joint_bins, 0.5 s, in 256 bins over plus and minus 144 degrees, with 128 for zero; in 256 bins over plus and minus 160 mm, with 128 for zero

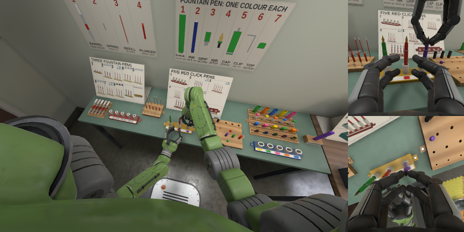R joints -26 3 52 44 138 122 -84, 507 11 116, 0 0 -100, -37 -93 0, 5, tips 18 -10 147, 18 11 147, -18 7 146, -18 -8 146. L joints -32 -17 -7 81 28 46 46, 457 80 64, 99 -15 -2, -15 -99 0, 25, tips 18 20 147, 18 -21 146, -18 -20 146, -18 21 147. Torso joints 806. Base. Camera 99 16 839, 51 11 -86, 22 -98 0

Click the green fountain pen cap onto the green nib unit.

132 123 136 130 124 134 120 46 128 121 128 128 134 128 128 136 128 128 120 129 128 128 128 128 128 128 128 50 128 128 128 128 128 128 128 128 128 128 128 128 128 128 128 128
